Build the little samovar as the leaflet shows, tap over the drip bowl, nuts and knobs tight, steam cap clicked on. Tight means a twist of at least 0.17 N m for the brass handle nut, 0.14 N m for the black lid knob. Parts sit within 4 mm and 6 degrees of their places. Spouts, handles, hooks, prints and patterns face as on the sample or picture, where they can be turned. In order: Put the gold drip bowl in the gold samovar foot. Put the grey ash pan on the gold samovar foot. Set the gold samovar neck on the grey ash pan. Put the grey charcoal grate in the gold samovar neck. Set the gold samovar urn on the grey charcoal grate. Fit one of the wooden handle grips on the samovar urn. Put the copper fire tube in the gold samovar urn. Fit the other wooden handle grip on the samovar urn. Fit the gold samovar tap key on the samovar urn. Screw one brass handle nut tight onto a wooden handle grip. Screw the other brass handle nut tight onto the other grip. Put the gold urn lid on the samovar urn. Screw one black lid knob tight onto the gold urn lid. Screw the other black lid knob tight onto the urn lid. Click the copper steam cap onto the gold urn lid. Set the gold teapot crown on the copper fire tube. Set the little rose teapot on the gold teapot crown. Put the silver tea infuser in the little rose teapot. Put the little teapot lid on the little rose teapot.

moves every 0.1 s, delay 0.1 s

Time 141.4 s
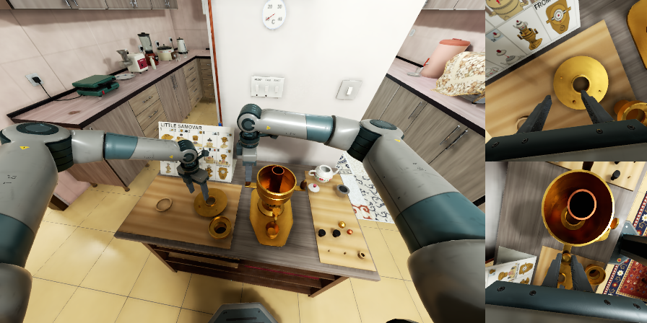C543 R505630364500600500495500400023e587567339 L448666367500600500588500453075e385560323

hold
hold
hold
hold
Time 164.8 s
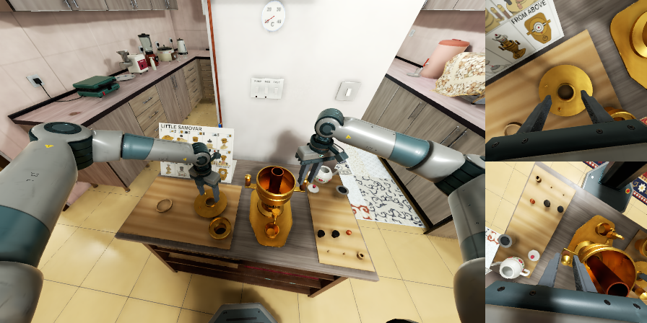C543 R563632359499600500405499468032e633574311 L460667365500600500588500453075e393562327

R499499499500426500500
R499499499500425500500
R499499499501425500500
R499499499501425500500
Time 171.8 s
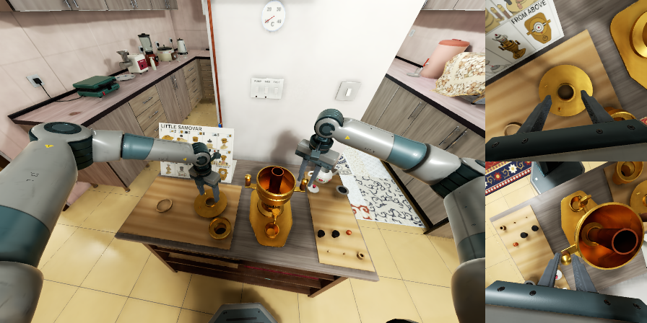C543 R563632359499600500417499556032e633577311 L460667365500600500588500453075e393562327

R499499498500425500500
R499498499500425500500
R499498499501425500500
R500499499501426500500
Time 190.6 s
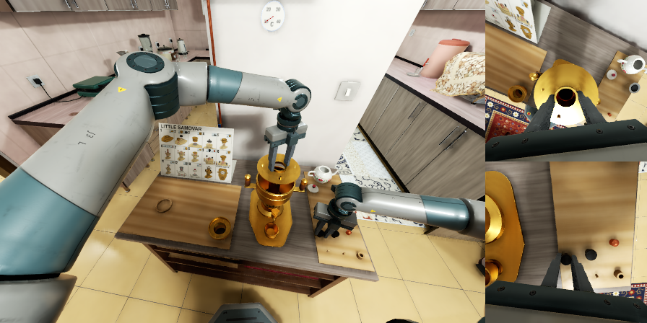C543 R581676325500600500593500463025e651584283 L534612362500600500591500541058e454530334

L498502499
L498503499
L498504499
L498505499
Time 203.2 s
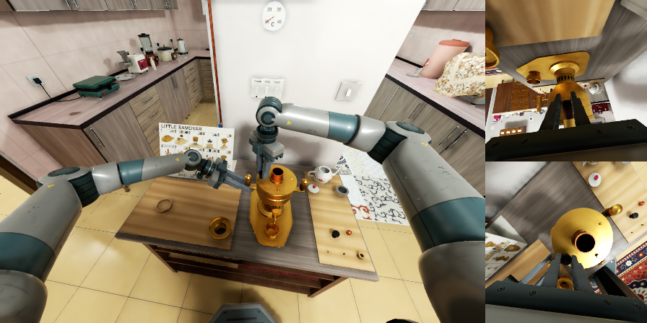C543 R519624362500600500547500412025e599566335 L506646364586551492509500600024e385589317

R500500499500571501500
R500500499500571501500
R500500499500571500500
R500500499500571500500
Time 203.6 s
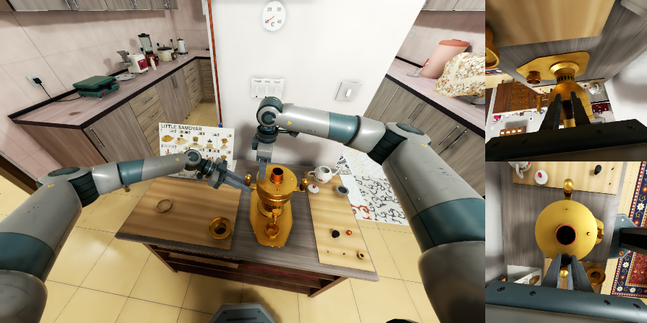C543 R519624362499600500471500404025e599567335 L506646364586551492509500600024e385589317

R500500499500571500500
R501500499500571500500
R501500499500571500500
R501500499500571501500
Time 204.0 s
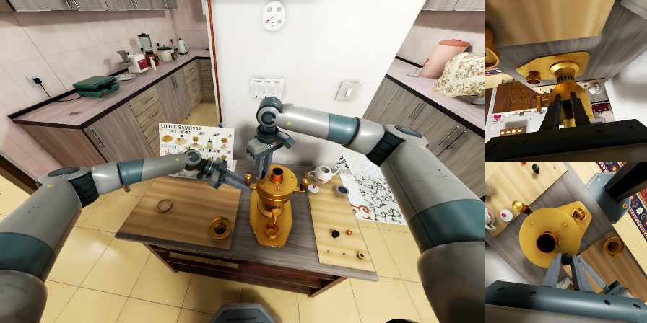C543 R519624362500600500412500452025e599569335 L506646364586551492509500600024e385589317

R501500499500572501500
R501500499500572501500
R500500499500571501500e499502500
R500500499500571501500e500492501
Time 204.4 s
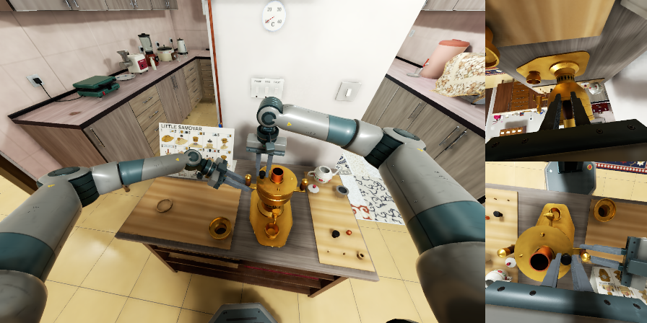C543 R519624362500600501404500528025e599571335 L507646364586551492509500600024e385589317

R500500499500571501500
R500500499500571501500
R500500499500568501500
R500500499500550501500
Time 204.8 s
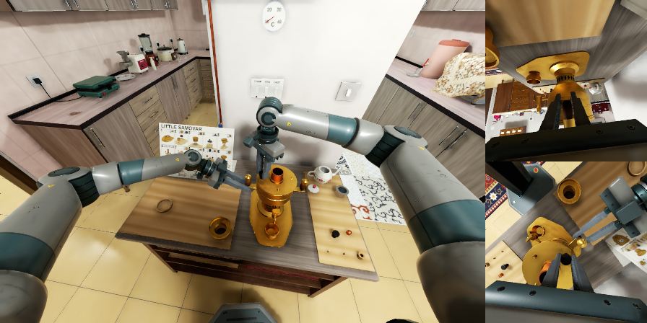C543 R519624362500600500452500588025e599569335 L506646364586551492509500600024e385589317

R500500499500528501510
R500500499500511501509
hold
R500498499500501500500
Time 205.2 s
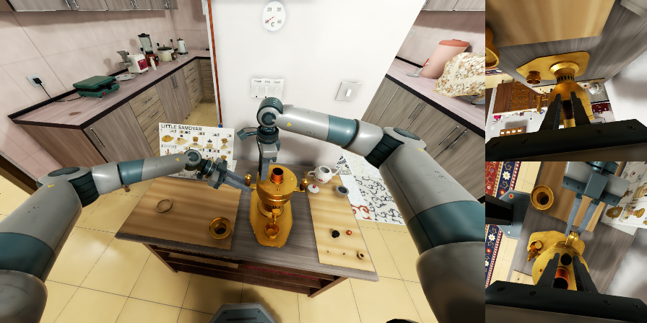C543 R519625362499600500493500600034e599570335 L506646364586551492509500600024e385589317

R500498499500497500500e499496501
R500498499500478500500
R500499499501456500500
R501499498501439500500
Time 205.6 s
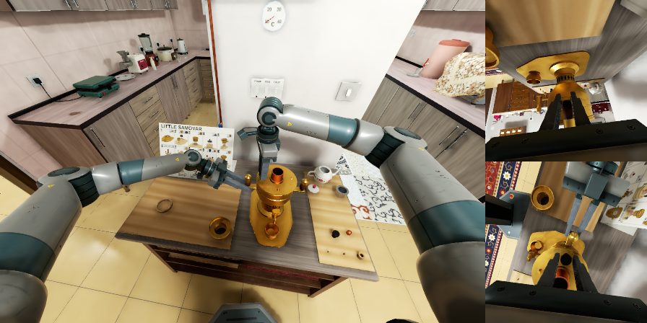C543 R519624362499600500488500599034e599569335 L506646364586551492509500600024e385589317

R500499498501431500500
R500499499501428500500
R500499499501427499500
R500499499501427499500
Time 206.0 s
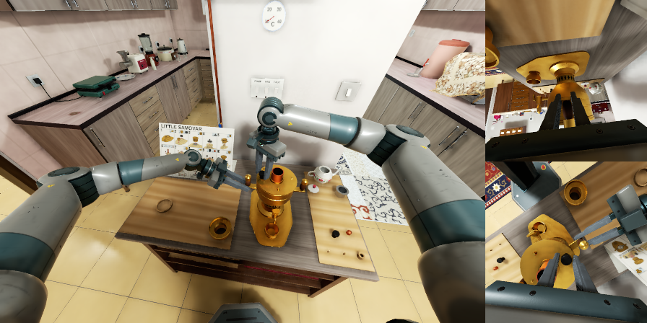C543 R519624362499600500427499568034e599568335 L506646364586551492509500600024e385589317

R500499499500427499500
R500499499500427500500
R500499499500427500500
R500499499501427500500
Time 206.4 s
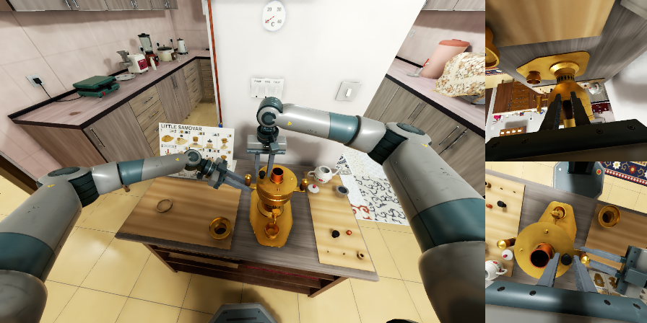C543 R519624362500600500400500494034e599567335 L506646364586551492509500600024e385589317

R500499499501427500500
R500499499501427500500e499493501
R500499499500427500500
R500499499500426500500
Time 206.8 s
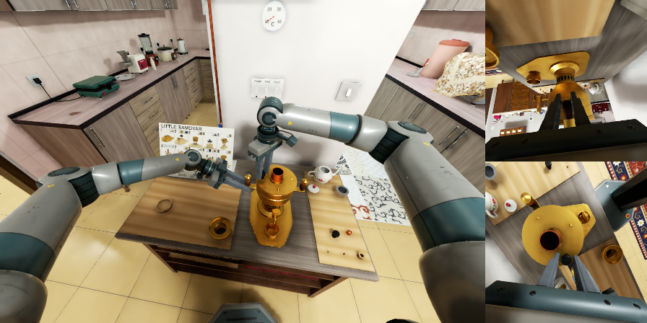C543 R519624362499600501435500424034e600565335 L506646364586551492509500600024e385589317

R500499499500426500500
R500499498501427500500
R500499498501427500500
R500499498501427500500
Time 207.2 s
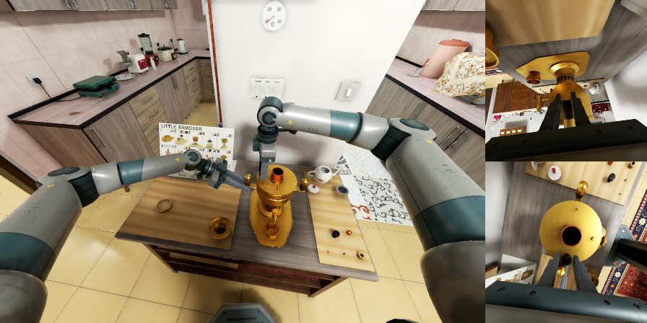C543 R519624362499600500510500400034e600564335 L506646364586551492509500600024e385589317

R500499499501427499500
R500499499501427499500
R500499499500427499500
R500499499500427500500
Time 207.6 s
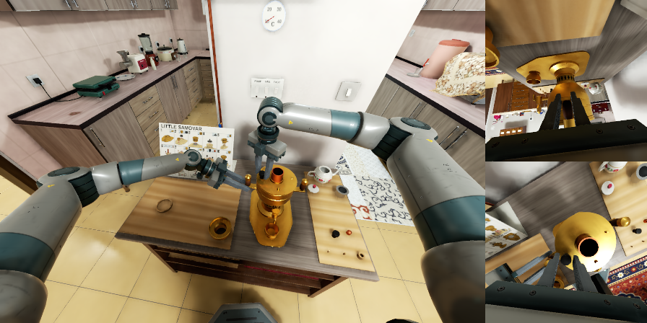C543 R519624362499600501579501438034e600563335 L506646364586551492509500600024e385589317

R500499499500427500500
R500499499501427500500
R500499499501427500500
R500499499501427499500e498496501
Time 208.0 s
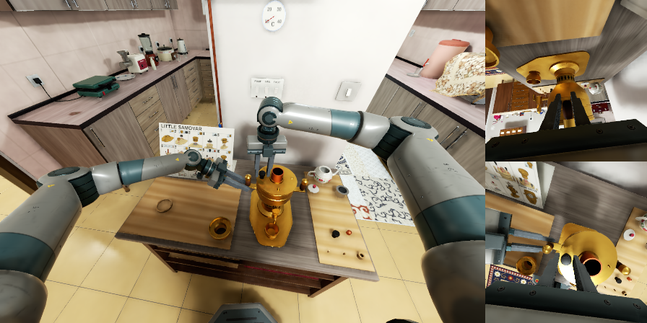C543 R519624362499600500599501514034e600562335 L506646364586551492509500600024e385589317

R500499499501430499500
R500499499501449499500
R501499499500471500500
R501499499500488500500
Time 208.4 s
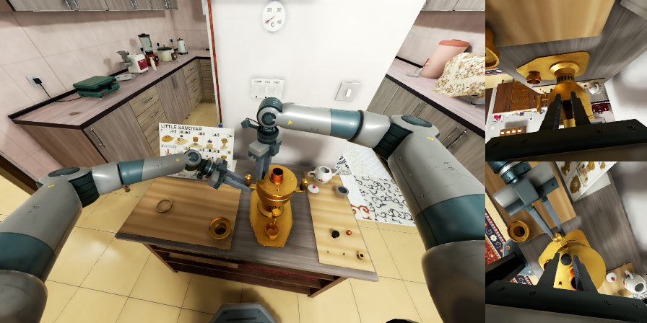C543 R519625362499600501563500578034e600562335 L506646364586551492509500600024e385589317

R501499499500496500466
hold
hold
hold
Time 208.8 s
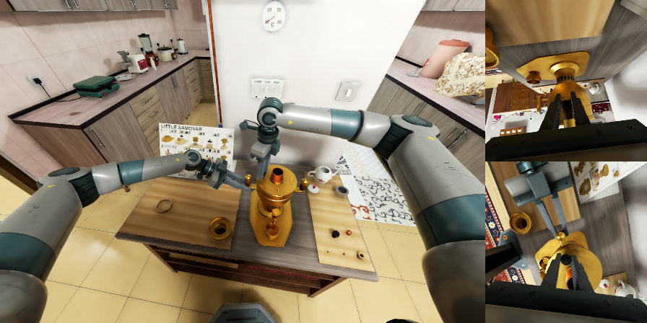C543 R519625362499600500554500584025e600561335 L506646364586551492509500600024e385589317

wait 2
R500499499500523500500
R500499499500545500500
R500499499500563500500
R500499499500570501500
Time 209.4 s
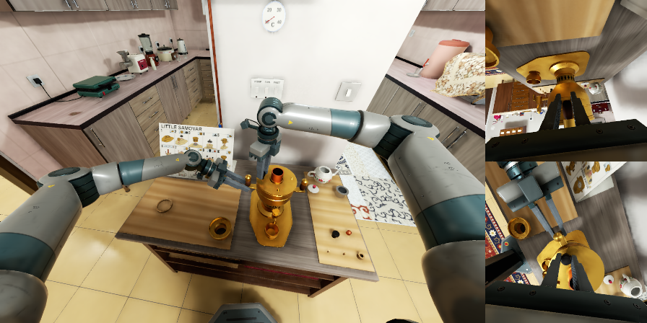C543 R519625362500600501569500572025e600562335 L506646364586551492509500600024e385589317

R500499499500572501500e500501500
R500499499499573501500
R500499499499573501500
R500499498499573501500
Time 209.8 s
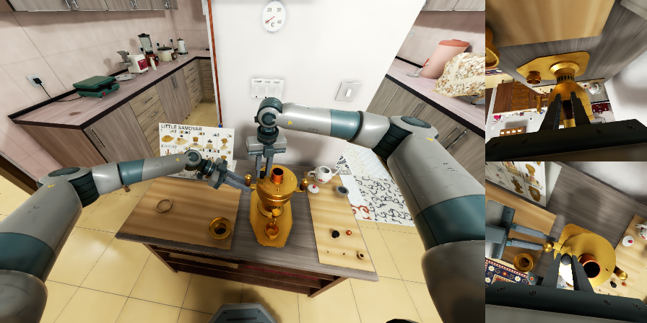C543 R519625362500600501600500503025e600562335 L506646364586551492509500600024e385589317

R500500498500573501500
R500500498500573501500
R500500499500573501500
R500499499500574501500
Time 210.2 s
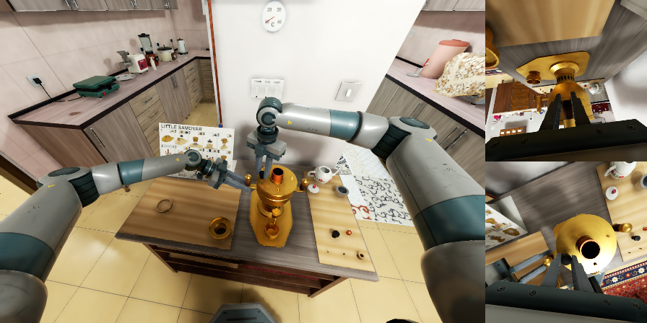C543 R519625362500600500572500430025e600563335 L506646364586551492509500600024e385589317

R500499499500574501500
R500499499500574501500
R500499499500573501500e499504500
R500499499500573501500
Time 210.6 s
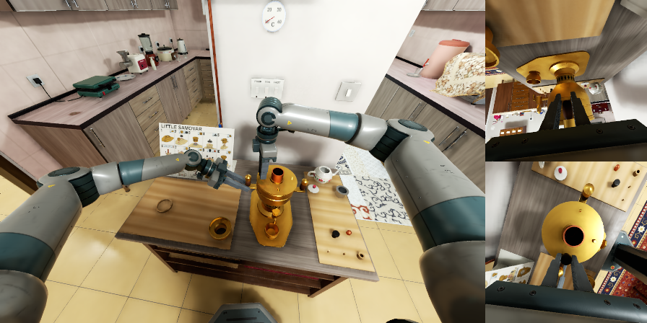C543 R519625362500600500499500400025e599565335 L506646364586551492509500600024e385589317

R500499499500573501500
R500499498500573501500
R500499498500573501500
R500500498500573501500e499503500
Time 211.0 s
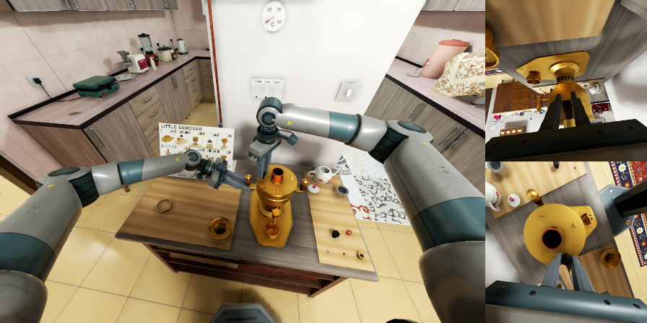C543 R519625362500600500427500431025e599566335 L506646364586551492509500600024e385589317

R500500499500574501500
R500500499500574501500
R500499499500573501500
R500499499500573501500
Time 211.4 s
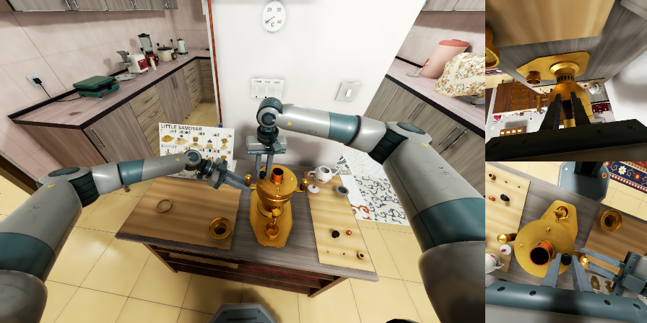C543 R519625362500600501400500505025e599566335 L506646364586551492509500600024e385589317

R500499499500573501500
R500499499500573501500
R500499499500573501500
R500499499500570501500
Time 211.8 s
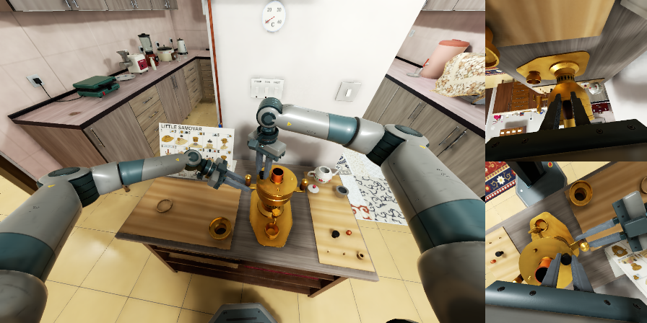C543 R519625362500600500434500576025e599568335 L506646364586551492509500600024e385589317

R499500499500551501500
R499500499500530501510
R499499499500512501508
R500499499
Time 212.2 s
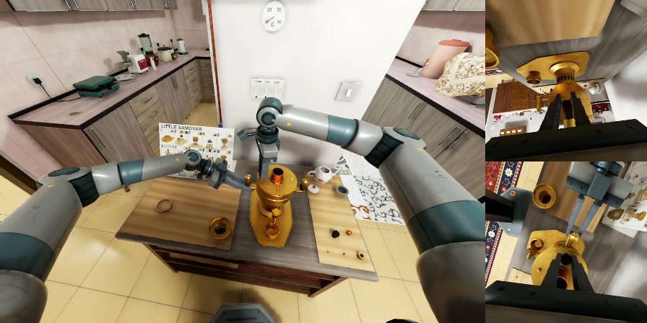C543 R519625362500600500491500600030e598570335 L506646364586551492509500600024e385589317

hold
R501499499501496500500
R500499499501478500500
R500499499501456500500e500494501
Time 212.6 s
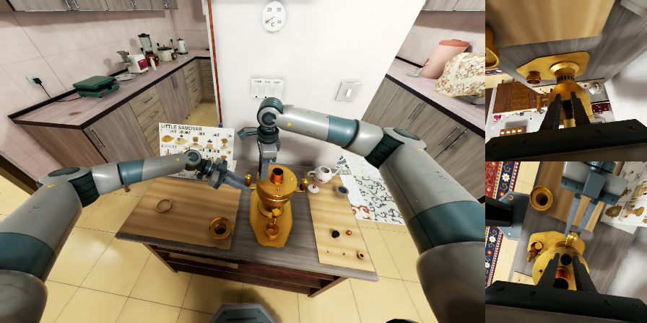C543 R519625362499600500493500600033e599570335 L506646364586551492509500600024e385589317

R500499499500439500500
R500499498500431499500
R500499498500428500500
R500499498501427500500
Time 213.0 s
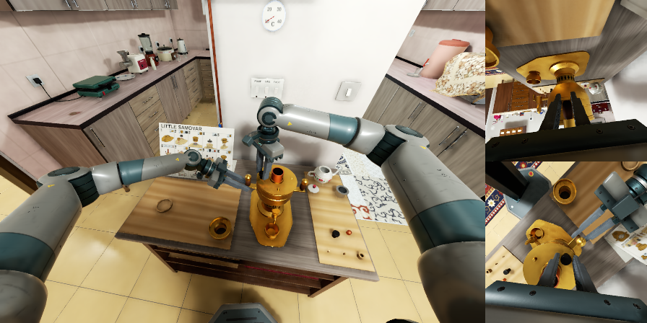C543 R519625362499600500442499581033e599568335 L506646364586551492509500600024e385589317

R500499499501427500500
R500499499501427500500
R500499499501427500500
R500499499500427500500
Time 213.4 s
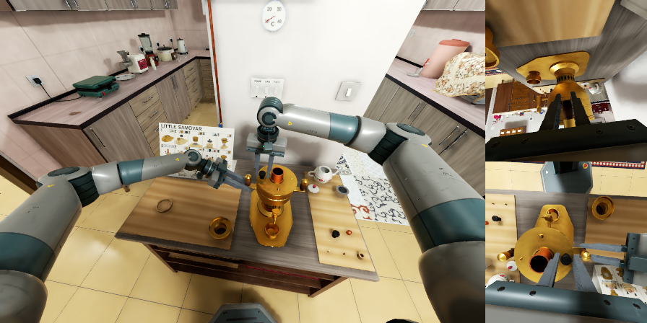C543 R519624362499600500401499515033e599567335 L506646364586551492509500600024e385589317

R500499499501427500500
R500499499501427500500
R500499499501427500500e499493501
R500499499501427499500
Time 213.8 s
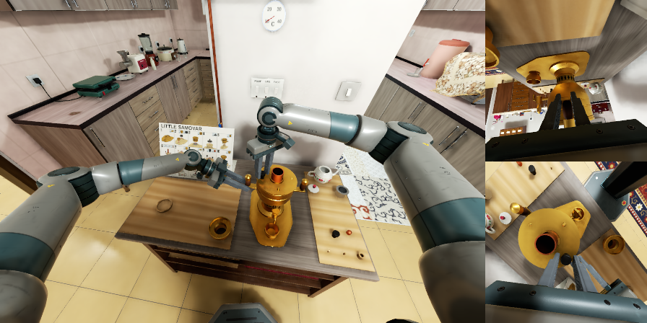C543 R519624362499600500421500439033e600566335 L506646364586551492509500600024e385589317

R500499499501427499500
R500499499500427500500
R500499498500427500500
R501499499500427500500
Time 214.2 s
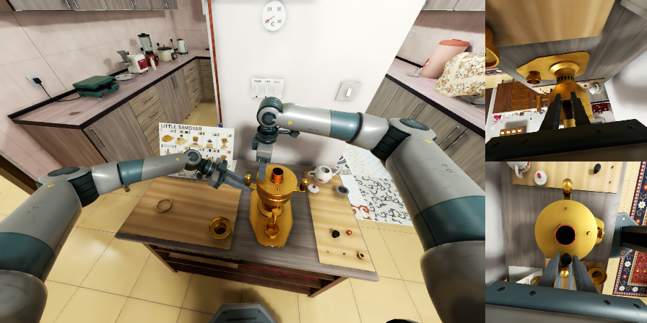C543 R519624362499600501489501401033e600564335 L506646364586551492509500600024e385589317

R501499498501427500500
R500499499501426499500
R500499499501426499500
R500499499500427499500
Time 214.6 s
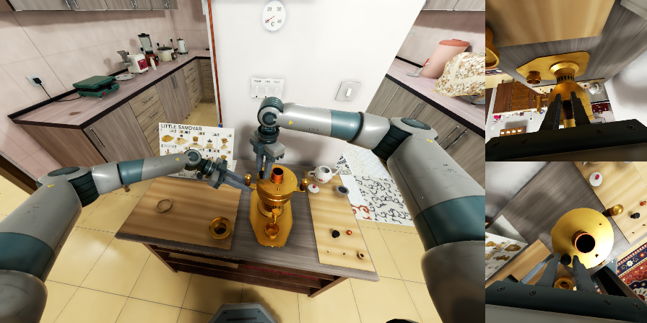C543 R519624362499600501564501423033e600563335 L506646364586551492509500600024e385589317

R500499499500427500500
R500499499500427500500
R500499499501427500500
R500499499501427500500e498495501
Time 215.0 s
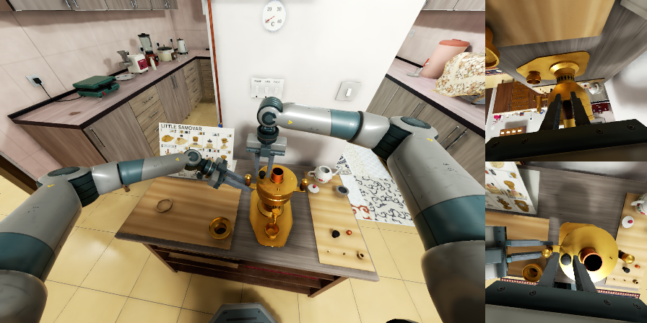C543 R519624362499600500600501493033e600562335 L506646364586551492509500600024e385589317

R500499499501427500500
R500499499501430499500
R500500499501449499500
hold
